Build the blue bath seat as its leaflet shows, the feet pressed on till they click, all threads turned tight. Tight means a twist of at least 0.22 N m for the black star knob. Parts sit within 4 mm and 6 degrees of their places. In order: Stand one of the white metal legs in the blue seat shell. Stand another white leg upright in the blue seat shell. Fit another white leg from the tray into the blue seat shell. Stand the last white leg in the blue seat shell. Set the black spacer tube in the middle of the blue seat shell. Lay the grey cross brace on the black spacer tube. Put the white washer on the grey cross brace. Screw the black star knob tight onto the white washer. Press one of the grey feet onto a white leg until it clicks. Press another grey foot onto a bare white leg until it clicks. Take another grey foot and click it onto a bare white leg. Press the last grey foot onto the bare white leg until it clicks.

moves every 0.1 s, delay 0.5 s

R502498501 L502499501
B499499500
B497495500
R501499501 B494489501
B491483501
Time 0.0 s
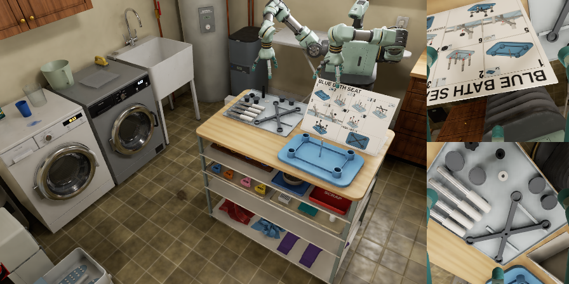C539 R562715683500600500592500461142t500418647i571541647m429541647e583641749 L637701620500600500408500539142t500582647i571459647m429459647e707654617

B488477502
B486472502
B483467502
B480462502
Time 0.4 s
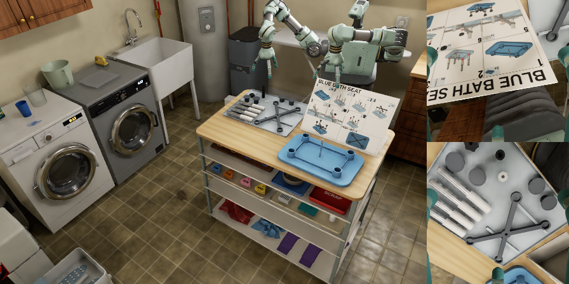C539 R561714683500600500592500461142t500418647i571541647m429541647e583641750 L637701620500600501408500539142t500582647i571459647m429459647e706654618

B478458503
B476454503
B473450503
R501498501 B471446503
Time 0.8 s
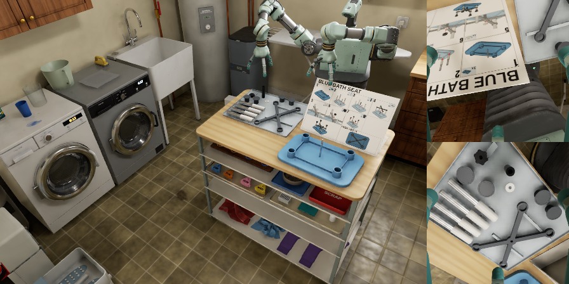C539 R554715692500600500592500461142t500418647i571541647m429541647e576642757 L630701629500600500408500539142t500582647i571459647m429459647e700654626

B470442504
B469440504
B468438504
B467436504
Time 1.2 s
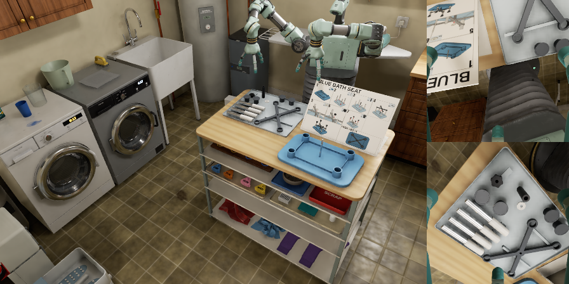C539 R539715709500600500592500462142t500418647i571541647m429541647e559642776 L616701647500600500407500538142t500582647i571459647m429459647e685654646

B466435504
B465434504
B465434504
B465434504
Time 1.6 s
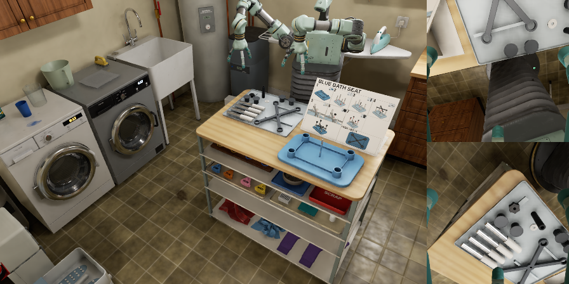C539 R523715726500600500593500463142t500418647i571541647m429541647e545641791 L600701665500600500407500537142t500582647i571459647m429459647e672654662

B466435504
B467436504
B468437504
B468439504
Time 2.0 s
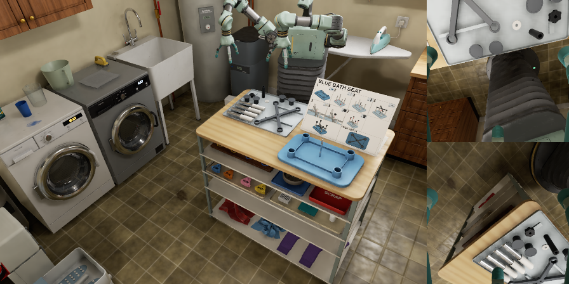C539 R501715751500600500593500464142t500418647i571541647m429541647e520641818 L579701691500600500407500536142t500582647i571459647m429459647e649654691

B469442504
B471445504
B473449503
B475453503
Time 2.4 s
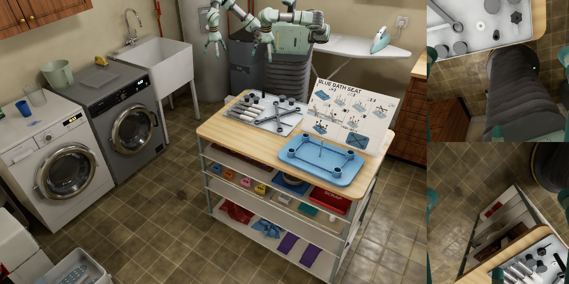C539 R483715770500600500594500465142t500418647i571541647m429541647e504641834 L562701711500600500406500535142t500582647i571459647m429459647e634654709

L502499499 B478457503
B480461503
B482466502
B484471501
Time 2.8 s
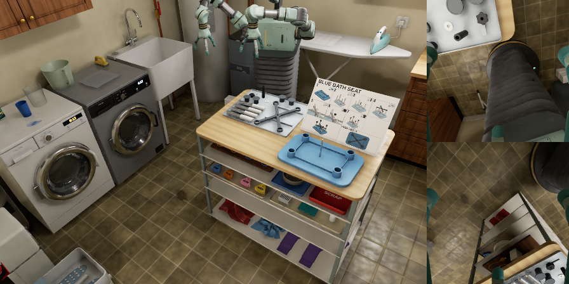C539 R465715789500600500594500466142t500418647i571541647m429541647e485641854 L545701731500600500406500534142t500582647i571459647m429459647e617654730

B487476501
B490481501
B494487501
B497493501
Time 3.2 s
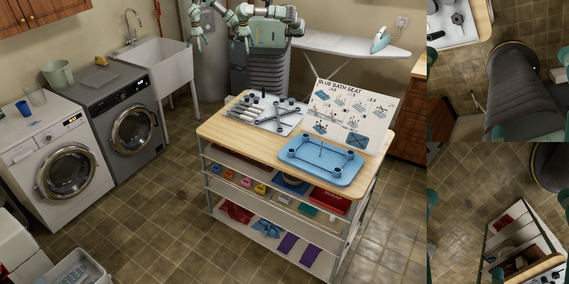C539 R452715802500600500594500467142t500418647i571541647m429541647e471641868 L532701745500600500406500533142t500582647i571459647m429459647e603654745

hold
B501498501
B502495503
B504492505
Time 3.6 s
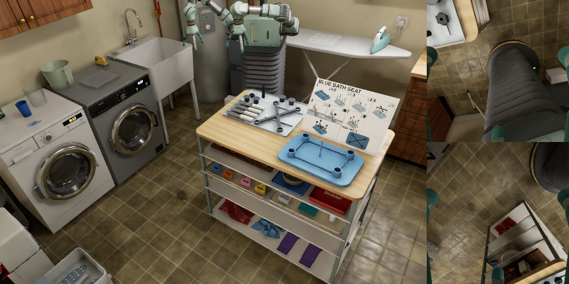C539 R444715811500600500594500467142t500418647i571541647m429541647e461641877 L524701753500600500405500533142t500582647i571459647m429459647e595654755

B505489507
B507486508
B508483510
B509480511
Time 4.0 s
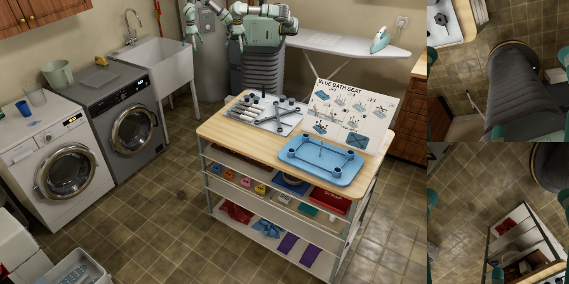C539 R444714810500600500595500467142t500418647i571541647m429541647e461641878 L525701752500600500405500532142t500582647i571459647m429459647e594654756

B510477513
B512475514
B514473516
B515470517
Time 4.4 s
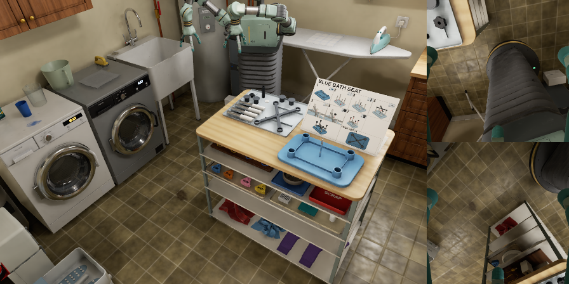C539 R439715807500600500595500469142t500418647i571541647m429541647e455641875 L520701751500600500405500530142t500582647i571459647m429459647e590654756

B516467519
B517464521
B518462522
B519459523
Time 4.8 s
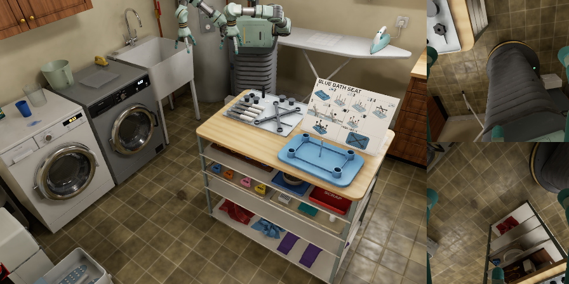C539 R429715799500600500597500474142t500418647i571541647m429541647e441641867 L513701747500600500403500526142t500582647i571459647m429459647e582654755

B521457525
B522455526
B523453527
B524451528
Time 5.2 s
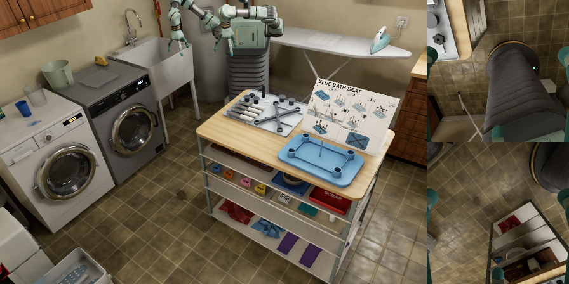C539 R418715789500600500598500479142t500418647i571541647m429541647e428641860 L504701742500600500402500521142t500582647i571459647m429459647e574654753

B526449530
B526448531
B527446532
B528444533
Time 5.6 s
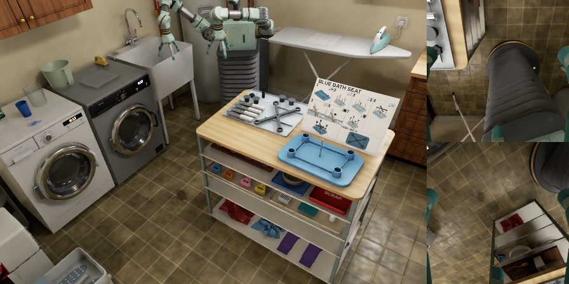C539 R401715773500600500599500487142t500418647i571541647m429541647e403641842 L491701733500600500401500513142t500582647i571459647m429459647e558654750

B529442533
B529441534
B530439535
B531438536
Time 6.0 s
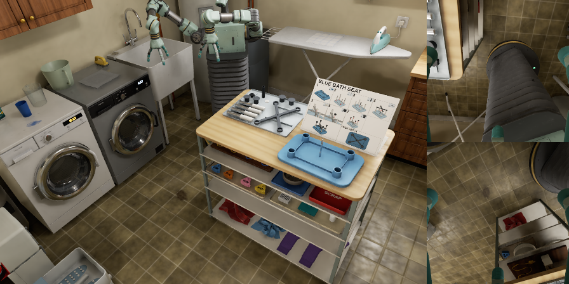C539 R386715756500600500600500495142t500418647i571541647m429541647e386641828 L479701723500600500400500505142t500582647i571459647m429459647e547654746

B532437537
B532436537
B533435538
B533435538
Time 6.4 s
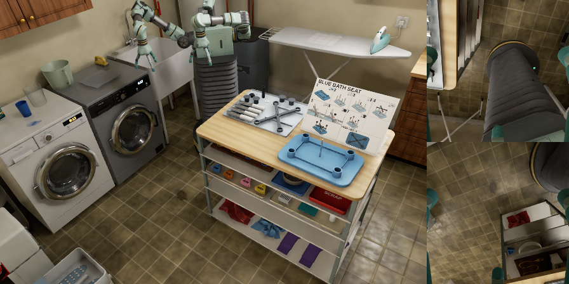C539 R369715733500600500600500505142t500418647i571541647m429541647e363641805 L465701710500600500400500495142t500582647i571459647m429459647e531654739

B533434539
B533433539
B534433539
B534433539
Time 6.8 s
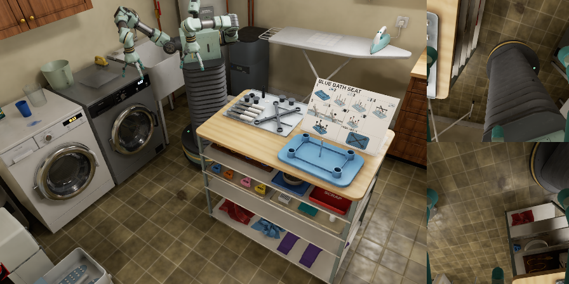C539 R354715707500600500599500516142t500418647i571541647m429541647e340641777 L452701694500600500401500484142t500582647i571459647m429459647e514654730

B534432539
B534432540
B534433540
B534433539
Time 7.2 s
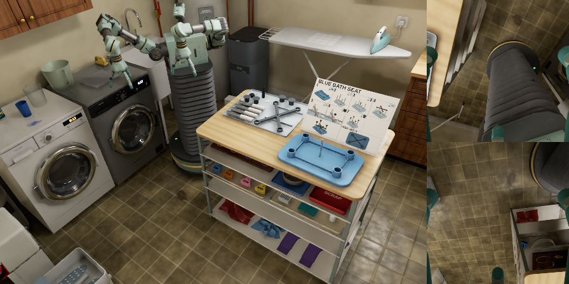C539 R341715677500600500596500527142t500418647i571541647m429541647e319641746 L440701676500600500404500473142t500582647i571459647m429459647e497654719

B534433539
B534433539
B533434538
B533435538
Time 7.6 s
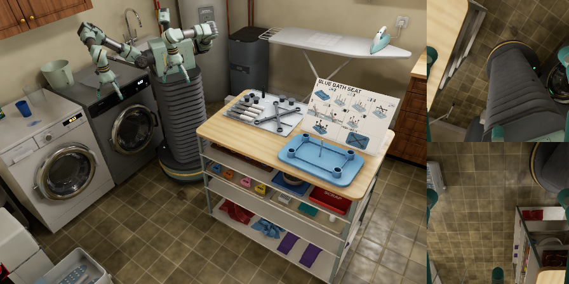C539 R331715645500600500593500538142t500418647i571541647m429541647e301641711 L429701655500600500408500462142t500582647i571459647m429459647e482654705

B532436538
B532436537
B531437536
B531439536
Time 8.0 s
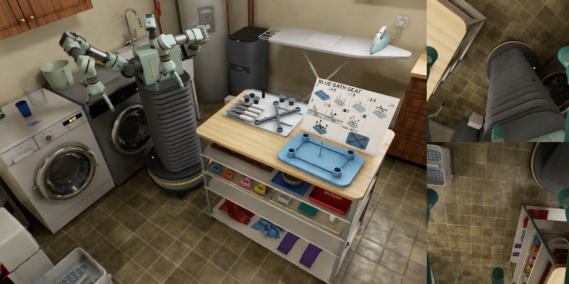C539 R326715613500600500588500548142t500418647i571541647m429541647e288641675 L422701634500600500413500451142t500582647i571459647m429459647e468654690

B530440535
B529441534
B529443533
B528445532
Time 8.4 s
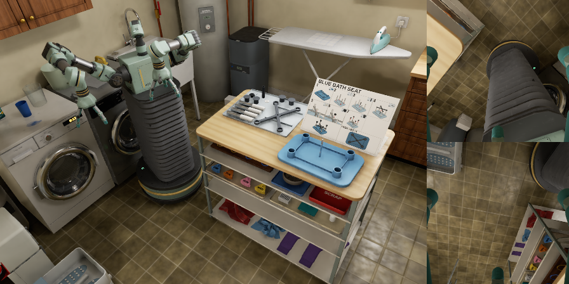C539 R323715578500600500581500559142t500418647i571541647m429541647e278641630 L416701611500600500419500441142t500582647i571459647m429459647e454654670

B527446531
B525448531
B525450530
B524452528
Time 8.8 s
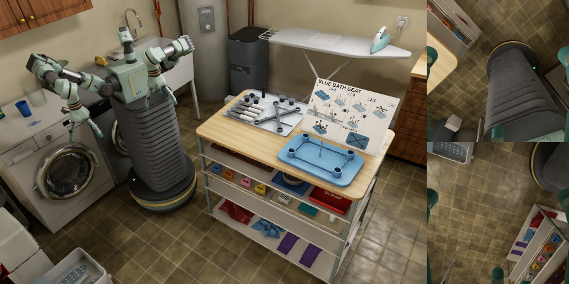C539 R324715553500600500575500566142t500418647i571541647m429541647e274641605 L414701594500600500425500434142t500582647i571459647m429459647e447654658

B523453526
B521456525
B520458525
B519460523
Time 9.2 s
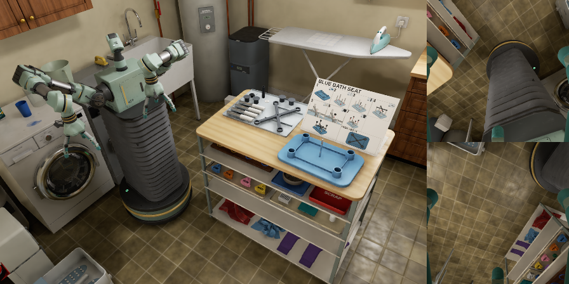C539 R329715524500600500568500573142t500418647i571541647m429541647e274641567 L414701574500600500432500427142t500582647i571459647m429459647e440654639

B518463522
B517466520
B516468519
B514470517
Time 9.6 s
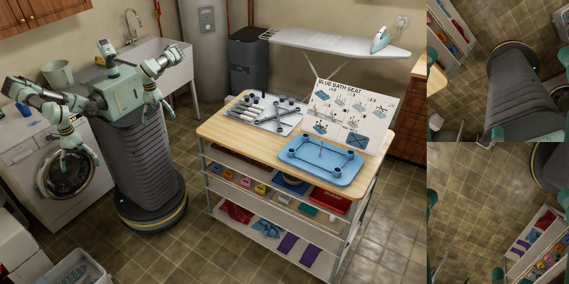C539 R333715505500600501563500578142t500418647i571541647m429541647e275641547 L414701561500600500437500422142t500582647i571459647m429459647e436654629

B513473515
B511476514
B510479512
B509481511
